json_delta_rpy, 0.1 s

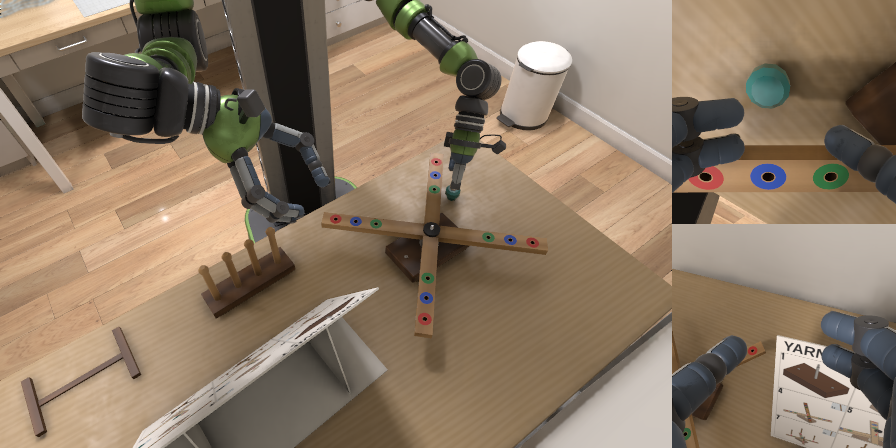R 663 -139 441, 64 51 -57, 62 -79 0, 47, tips 0 -33 146, 12 31 146, -12 32 147. L 434 264 77, 0 -2 -100, 82 -57 1, 45, tips 0 32 129, 12 -30 131, -12 -30 131. Base. Camera 1039 -211 874, -58 17 -80, 33 94 -4

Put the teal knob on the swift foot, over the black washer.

{"left": {"position": {"x": -0.6, "y": 0.7, "z": -2.1}, "grip": 0.35}}
